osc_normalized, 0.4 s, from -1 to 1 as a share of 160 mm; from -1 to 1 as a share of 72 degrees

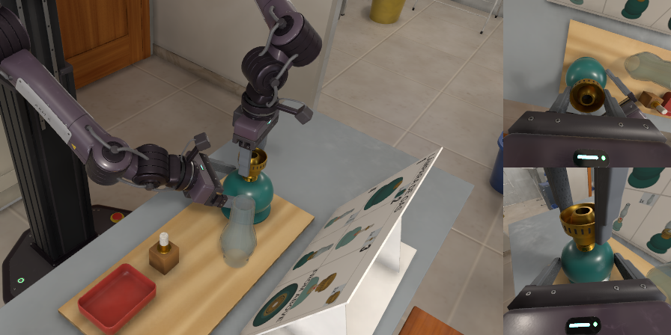R 504 73 79, 44 77 -46, 87 -49 0, 102. L 516 92 146, 0 0 -100, 22 -98 0, 58. Base. Camera 940 -553 784, -42 64 -65, 78 62 11

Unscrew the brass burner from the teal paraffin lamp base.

[-0.073, -0.125, 0.231, 0.080, -0.045, -0.004, -0.27, 0.000, 0.207, 0.233, 0.000, 0.000, 0.000, 0.17, 0.000, 0.000, 0.000]
